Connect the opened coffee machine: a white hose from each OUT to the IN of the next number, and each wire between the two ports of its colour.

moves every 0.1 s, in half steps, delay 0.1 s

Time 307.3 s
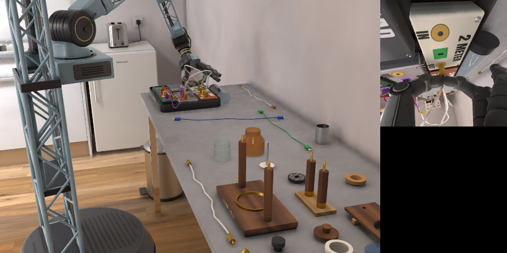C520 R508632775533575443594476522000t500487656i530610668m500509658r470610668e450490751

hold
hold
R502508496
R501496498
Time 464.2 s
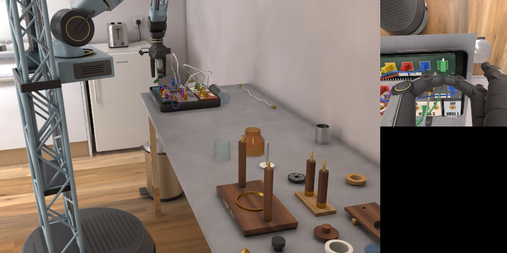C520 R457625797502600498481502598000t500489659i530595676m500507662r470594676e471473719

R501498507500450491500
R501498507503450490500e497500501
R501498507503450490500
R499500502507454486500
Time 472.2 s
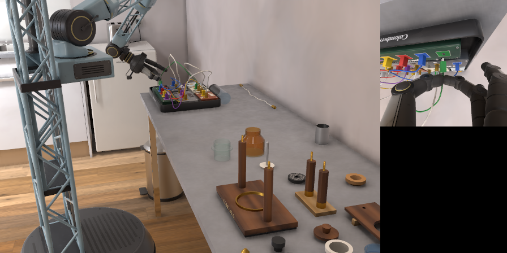C520 R457626796581559501502497600000t500489659i530595676m500507662r470595676e463500746

R501500498t500504497m500492495
Ri500502500r500501499
Ri500502499r500503499
hold
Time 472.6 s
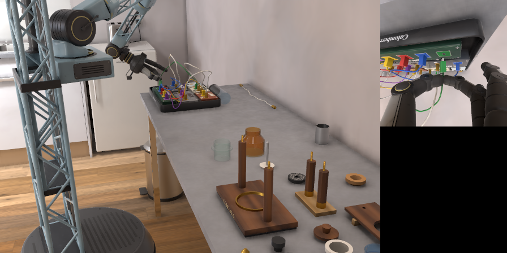C520 R457626796581559500502497600000t500489659i530596676m500507662r470595676e462500747

Ri500501499r500502499
Ri500501499
R495502502i500501499
R488506503
R487510505
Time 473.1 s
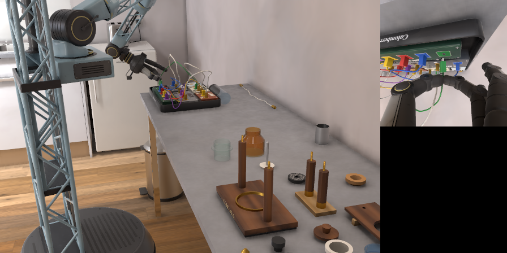C520 R457626796581559500502497600000t500488659i530597675m500507661r470597675e462500747

R492512503
R497510501
R500504500502500501500
R498500499501500503500
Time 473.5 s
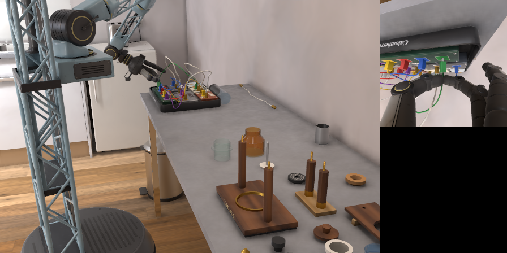C520 R455628796581559500502497600000t500488659i530597675m500507661r470597675e461502749

R498500499501500507500
R498500499500500513500
R499502497499500520500
R500502496500500518500
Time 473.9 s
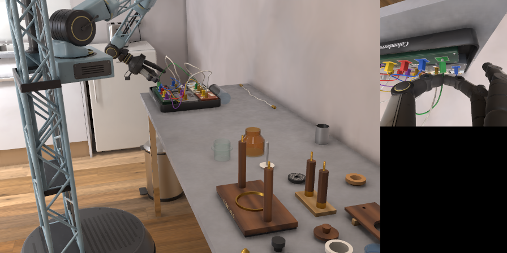C520 R454628796578563500502497600000t500488659i530597675m500507661r470597675e463501747

Rt500505497m500491495
Rt500506497i500499501m500490495r500499501
Rt500507496i500498501m500489493r500498501
Rt500508496m500487493
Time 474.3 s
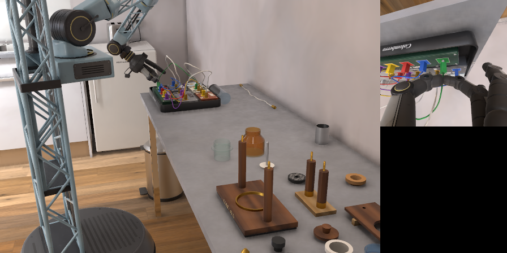C520 R454628796573568500502497600000t500488658i530597675m500507661r470597675e466499743

Rt500508495m500486492
Ri500499501
Rt500507496m500489493r500499500
R503504499t500506497m500490495
R503506499t500505497m500491495
R504506500m500492496r500501500
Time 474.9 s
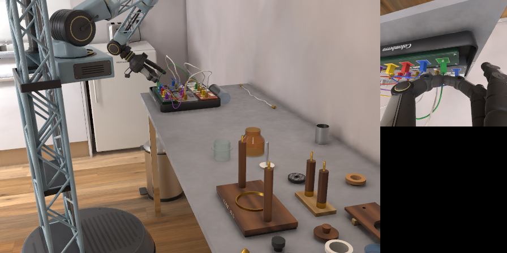C520 R454628796573569500502497600000t500489659i530595676m500507661r470594676e466499743

Rt500504498i500503498m500493496r500503499
Ri500505497r500505498
R501504498500494500500i500507496r500506497
R501506498500484500500i500507497m500494497r500507496
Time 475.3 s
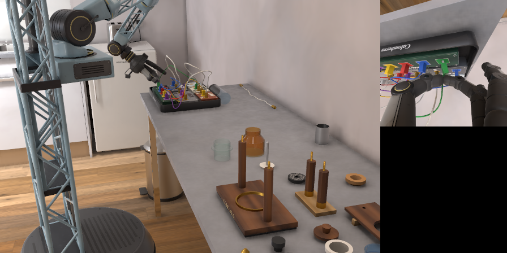C520 R455629796573569500502497600000t500488659i530597675m500507661r470597675e466499743

R501504498500478500500i500506497r500507497
R501504498500476500500i500505497r500506497
R501504498500476500500i500504498r500504498
R499506497500478500500i500504498r500503498
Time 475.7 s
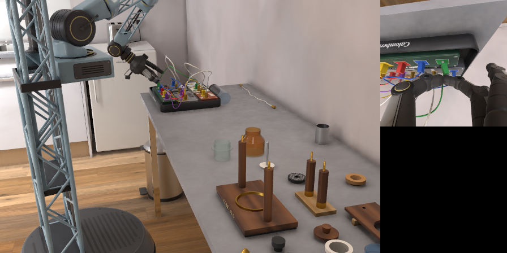C520 R455629796572569510489497599000t500488659i530605671m500507662r470606671e467497742

R502506496500484500500
Ri500501499
R503506499i500501499r500502499
hold
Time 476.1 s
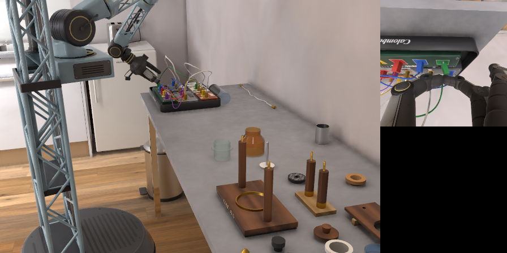C520 R454630796570569518478497598000t500488659i530608669m500507661r470608669e467495740

hold
Rt500503498
R502504496500498500500
R503504495501494498500i500501500
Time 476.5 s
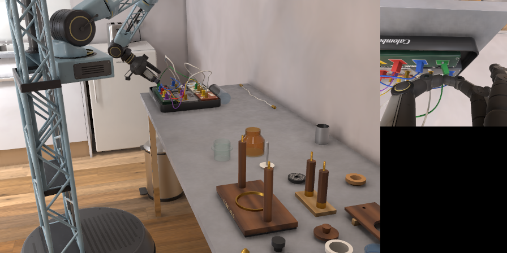C520 R454630796570569518478497598000t500488659i530609668m500507661r470610668e467495740

R503504493499492497500
R503506493498492499500
R503504495500494500500i500500499
R505504494500494500500i500501499
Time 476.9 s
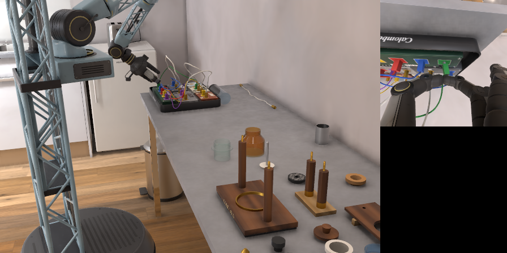C520 R455630795570568522473497596000t500488659i530611668m500506661r470610668e468494739

R504506495500492500500t500504498i500500499
R503504495500492500500
R503504495
R504504497500498500500
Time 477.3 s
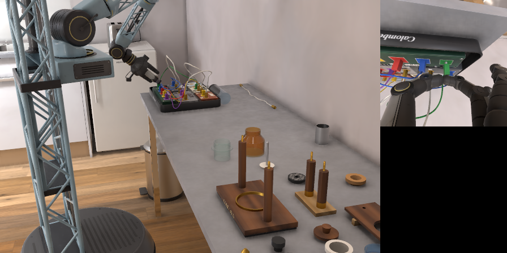C520 R455630794569568525469497595000t500488659i530610668m500506661r470610668e469493738

hold
hold
hold
hold
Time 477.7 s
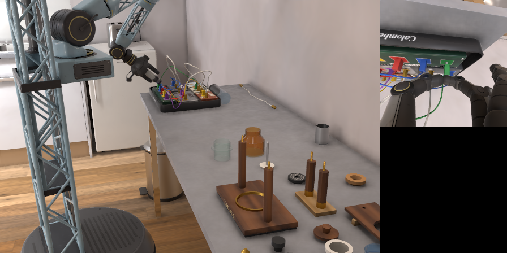C520 R456630794568568525468497595000t500488659i530610667m500506661r470610668e469493737

hold
hold
hold
hold
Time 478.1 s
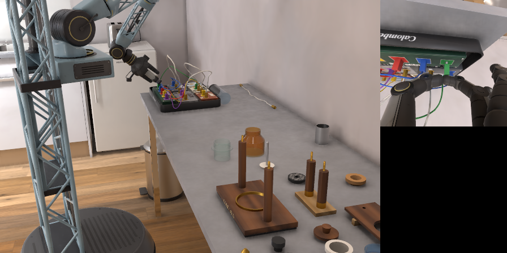C520 R456630794568568525468497595000t500488659i530610667m500506661r470610668e469493737

hold
hold
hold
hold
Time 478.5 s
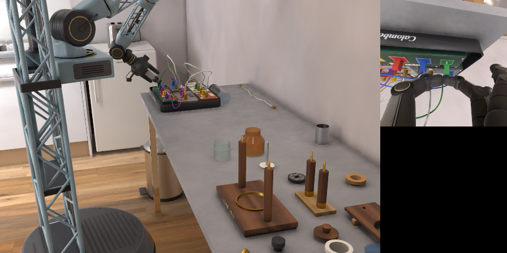C520 R456630794568568525468497595000t500488659i530610667m500506661r470610668e469493737

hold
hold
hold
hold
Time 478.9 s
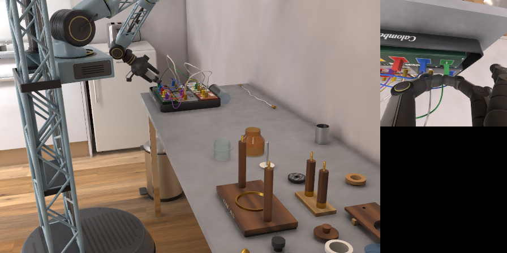C520 R456630794568568525468497595000t500488659i530610667m500506661r470610668e469493737

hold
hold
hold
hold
